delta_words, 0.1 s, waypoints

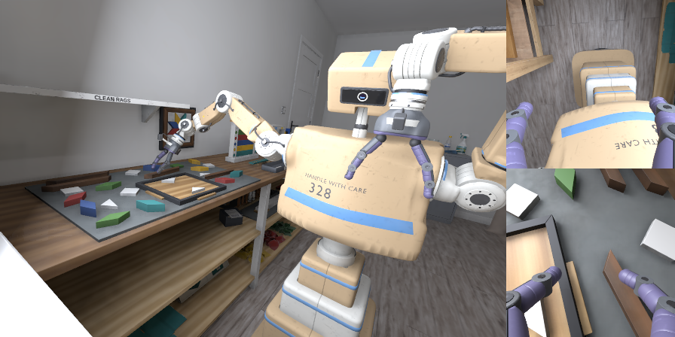R -409 301 1027, -46 81 -37, -63 1 78, 64, tips 0 -41 146, 0 40 147. L 295 112 466, 0 100 0, -83 0 55, 126, tips 0 75 146, 0 -74 147. Base. Camera 1145, 3 24 97, 99 -11 0

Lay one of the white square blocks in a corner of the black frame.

R left 102 down 3 away 39 tipnear 3 cw 24 tipleft 7 open 1t500501500i500500500 L near 1 ccw 1 B500500500
